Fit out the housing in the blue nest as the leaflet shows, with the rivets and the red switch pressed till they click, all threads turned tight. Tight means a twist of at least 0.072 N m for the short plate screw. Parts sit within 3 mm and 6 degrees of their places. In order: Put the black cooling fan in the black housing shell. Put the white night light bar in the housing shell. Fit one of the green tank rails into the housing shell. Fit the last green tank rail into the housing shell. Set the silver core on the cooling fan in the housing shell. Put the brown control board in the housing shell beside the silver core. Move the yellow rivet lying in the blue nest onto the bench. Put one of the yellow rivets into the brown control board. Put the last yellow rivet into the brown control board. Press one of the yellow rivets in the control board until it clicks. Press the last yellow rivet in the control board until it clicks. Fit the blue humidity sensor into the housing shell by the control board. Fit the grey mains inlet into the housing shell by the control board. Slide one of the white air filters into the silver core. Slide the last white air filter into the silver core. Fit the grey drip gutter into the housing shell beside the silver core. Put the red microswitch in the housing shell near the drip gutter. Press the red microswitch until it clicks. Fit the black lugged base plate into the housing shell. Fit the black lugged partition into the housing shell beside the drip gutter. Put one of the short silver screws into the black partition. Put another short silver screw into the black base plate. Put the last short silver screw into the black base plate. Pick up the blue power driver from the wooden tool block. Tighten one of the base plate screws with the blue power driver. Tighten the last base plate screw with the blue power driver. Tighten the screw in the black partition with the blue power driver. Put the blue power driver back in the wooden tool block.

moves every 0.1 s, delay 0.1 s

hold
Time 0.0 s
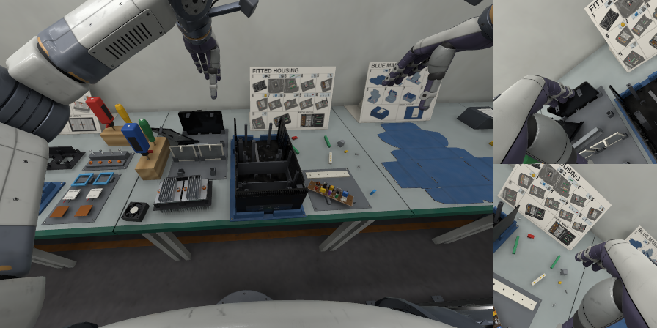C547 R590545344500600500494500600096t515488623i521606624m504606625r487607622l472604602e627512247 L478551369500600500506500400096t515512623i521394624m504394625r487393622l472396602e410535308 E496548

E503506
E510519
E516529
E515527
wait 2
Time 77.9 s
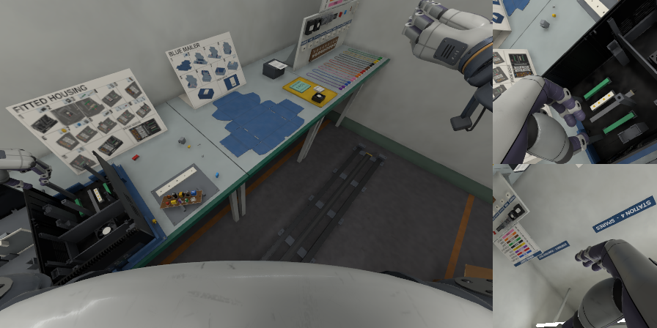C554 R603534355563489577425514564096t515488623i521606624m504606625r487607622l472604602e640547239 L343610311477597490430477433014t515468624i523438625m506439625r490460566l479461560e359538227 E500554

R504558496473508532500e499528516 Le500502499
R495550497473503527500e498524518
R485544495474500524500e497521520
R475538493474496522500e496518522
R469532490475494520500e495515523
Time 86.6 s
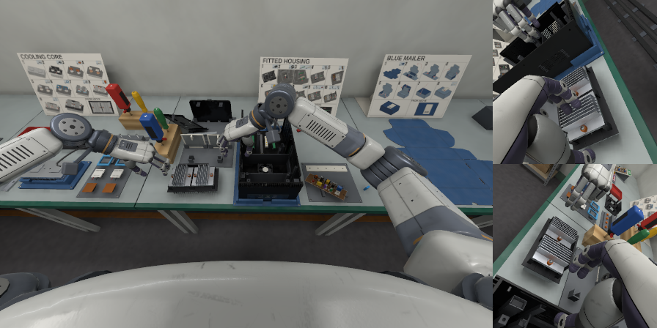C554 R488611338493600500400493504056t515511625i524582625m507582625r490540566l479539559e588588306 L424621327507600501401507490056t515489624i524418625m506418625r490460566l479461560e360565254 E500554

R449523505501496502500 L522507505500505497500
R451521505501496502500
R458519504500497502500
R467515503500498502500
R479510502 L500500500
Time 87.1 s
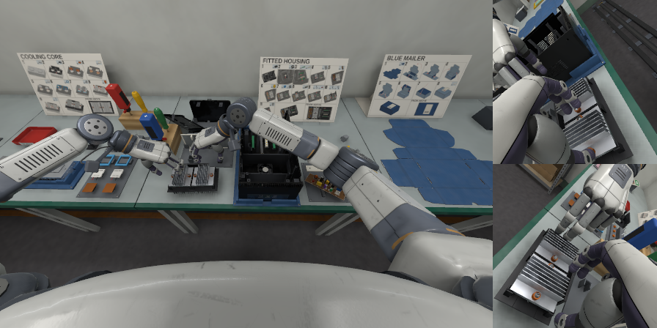C554 R466621340491600499400491498056t515511625i524582625m507582625r490540566l479538559e566593310 L432623328510599500401510496056t515489624i524418625m506418625r490460566l479461560e363572261 E500554

R491504502501499501500
hold
hold
hold
hold
hold
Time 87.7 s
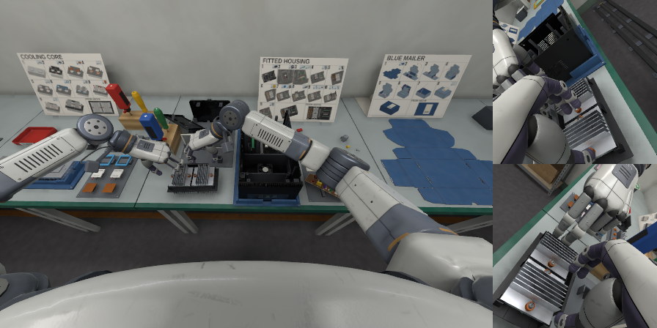C554 R460623341489599500401489496056t515511625i524582625m507582625r490540566l479538559e561594310 L432623328510599500401510496056t515489624i524418625m506418625r490460566l479461560e363572261 E500554

hold
R501500500
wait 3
R496508498 L505507499
R493515496500501500500 L510514498501501500500
R493519495 L513518497
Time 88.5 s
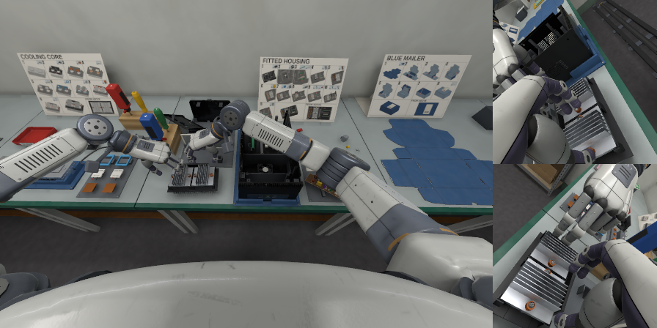C554 R460624341489599500401489496056t515511625i524582625m507582625r490540566l479538559e561594310 L433624328510599500401510496056t515489624i524418625m506418625r490460566l479461560e363572261 E500554

R495517497 L510516498
R497516498 L506515499
R499514499 L502514499
R500512500 L500513500
R500511500 L500512500
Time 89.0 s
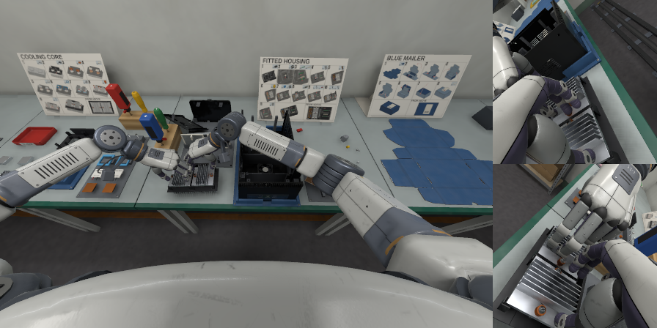C554 R458632340489599500401489497056t515511625i524582625m507582625r490540566l479538559e559598307 L437632327510599501401510497056t515489624i524418625m506418625r490460566l479461560e365576262 E500554

R500507500 L500508500
hold
R500501500500500499500
Rt500506500i500494500m500494500 Lt500493500i500506500m500506500
R500501500t500512500i500488500m500488500 Lt500487500i500512500m500512500
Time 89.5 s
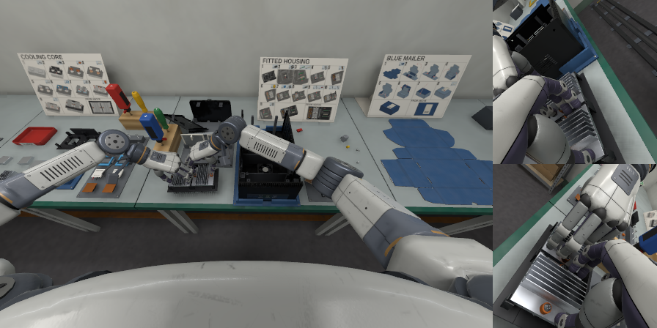C554 R458635340489599500401489497056t515511625i524582625m507582625r490540566l479538559e559599307 L437635328510599501401510497056t515489624i524418625m506418625r490460566l479461560e365577262 E500554

Ri500488500m500488500 Li500512500m500512500
Rt500509500i500494500m500495500 L500500500500500499500t500497500i499501500m500501500
Rt501504499i500497499m500497499 Lt501487497i499505499m500505498r500500498l500499498
Rt502518496i499490498m499491497r500500498l500501498 Lt503474493i498511498m499511496r500500497l501500497
Rt503530490i498484496m499484494r500500497l501500497 Lt504467489i498517496m499516494r500500497l501500497
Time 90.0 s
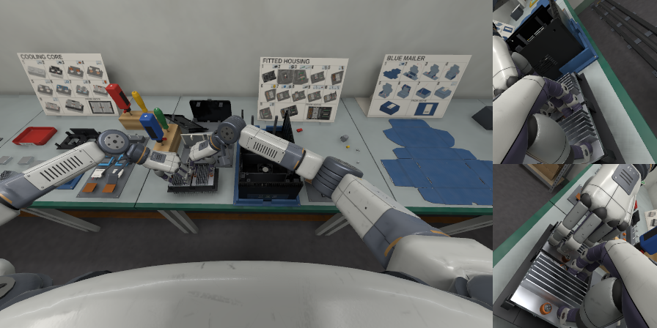C554 R458635339490600500401490497038t515520625i524573626m507573626r490540566l479538559e559599307 L437635327511599501401511497038t515480624i524426625m506426625r490460565l479461559e365577262 E500554

Rt503534488i498482495m499483493r500500497l501501497 L501500500r500500497l501500497
Rt504535488i498480495m499481493r500500497l501501497 Lt504466488i499519495m500518494r500500497
R500497500r500500497 L501496500r500500497l500500498
R500493500r500500497l500500498 L501493500r500500497l500500498
R500488500t503533489i498481495m500482494r500500497l500500498e502493505 L501488500t503466488i498518495l500500498
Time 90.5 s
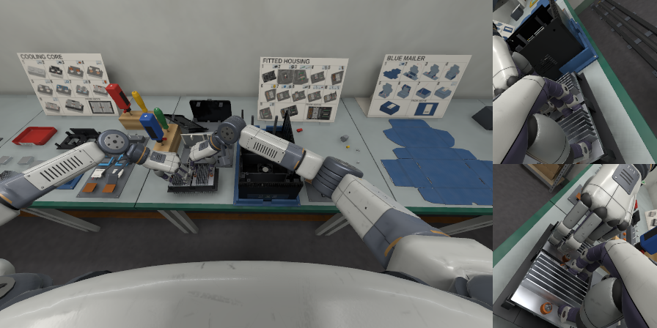C554 R458635339490600500401490497035t515522624i524572626m506572625r490540561l479540555e559599307 L437635327511599501401511497035t515478624i524428625m507428625r490460561l479461555e365577262 E500554

R500482500t503530490i498484495m500484494l500500498 L500483500t503467489m499517494r500499498l500499498e497491500
R500474499t502527492i498486496m500486495r500501497l500501498 L500475499t502469490i498516496m499516494r500499498
R500466499500500501500t502524494i499487497m499488496 L500466499t502470490l500499499
R500460500t501523494i499488497l500501499 L500460499t502471491i498515496m499515495r499499499l500499499
R500459500t501522494m499489496r499501499l500501499 L500459499t502472491m499514495
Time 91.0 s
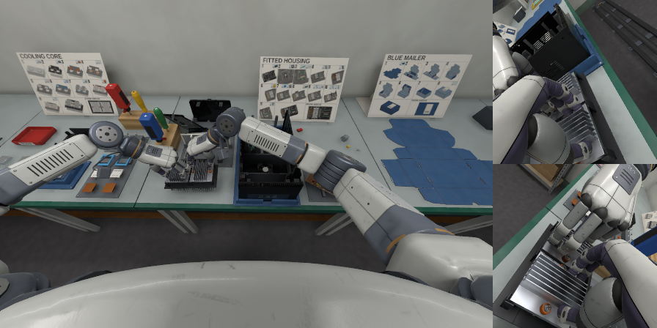C554 R458628339490600500400490497036t515521624i524571625m507572626r490541558l479540552e560594309 L437628327511599501401511497035t515478624i524428625m507428625r490459557l479460552e364573262 E500554

R500459499t501521494i498489497 L500460499t502473492i498514497r500499499l500499499
R500460499t501523494i498488497m500488496r500502499 L500460499r500499499
R500460499t502527492i498486496m500486495 L500461499
R500461500t503532490i499484496m499484494 L500462499r500499499
R501465499i499483496 L501465499
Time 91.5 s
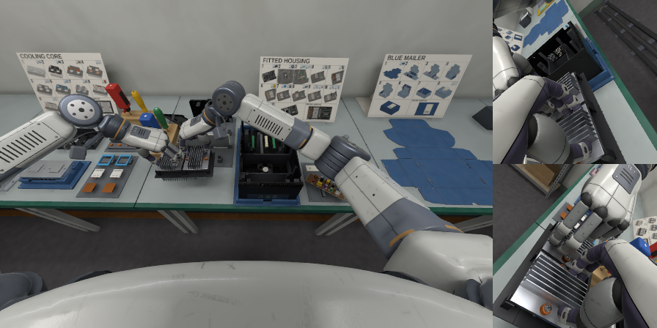C554 R458607339490599500401490497036t515521624i523571625m507572626r490543556l478542551e559586313 L437607327511599501401511497035t515478624i524428625m506428625r490458556l478458551e363568262 E500554

R501473499 L501473499
R501484499 L501484499
R500492500t503530491i498484496
Rt503528492i498486496m500486495
Rt502527492m500487495
